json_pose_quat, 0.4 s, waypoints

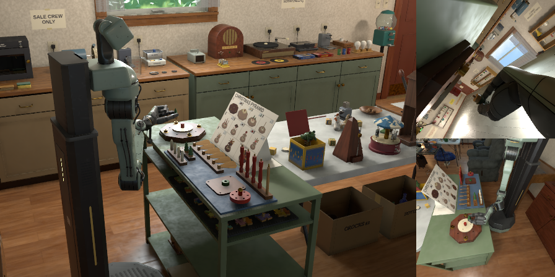R 538 448 931, 98 -19 9, 18 98 8, 6, tips 20 39 149, 21 74 150, 8 54 79, -14 50 70. Base. Camera -529 -1707 1772, 47 79 -38, 86 -51 1
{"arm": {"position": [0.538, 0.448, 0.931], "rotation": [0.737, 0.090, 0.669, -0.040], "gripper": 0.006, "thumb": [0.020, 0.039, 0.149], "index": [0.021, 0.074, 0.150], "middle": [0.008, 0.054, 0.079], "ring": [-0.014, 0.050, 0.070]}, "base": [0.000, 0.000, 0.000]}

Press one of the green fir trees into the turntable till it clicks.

{"arm": {"position": [0.538, 0.448, 0.893], "rotation": [0.736, 0.088, 0.670, -0.042], "gripper": 0.000, "thumb": [0.021, 0.044, 0.147], "index": [0.022, 0.068, 0.149], "middle": [0.008, 0.054, 0.080]}}
